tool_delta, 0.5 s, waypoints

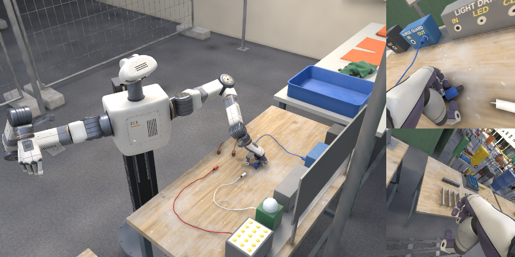R -598 869 979, 0 100 0, 42 0 -91, 20, tips 17 22 106, 17 71 108, 6 44 75, -10 40 66, -22 39 59. L 290 1224 1381, -3 98 -18, -99 0 15, 19, tips 17 -23 106, 17 -71 107, 6 -43 74, -10 -40 66, -22 -39 59. Base. Camera 1221, -2 57 82, 100 3 0

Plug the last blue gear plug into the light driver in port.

R500500500t500500500i500500500m500500500r500500500l500500500 L500500500500500500491t501495500i501509500m500500500r500500500l500500500 B500500500
